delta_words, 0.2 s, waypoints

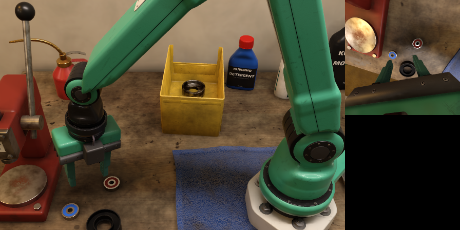R -164 556 469, -13 99 1, 87 11 49, 54. Camera 648, 0 65 76, 100 0 0

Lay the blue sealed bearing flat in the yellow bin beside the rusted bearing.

R left 20 down 28 near 25 ccw 2 tipright 3
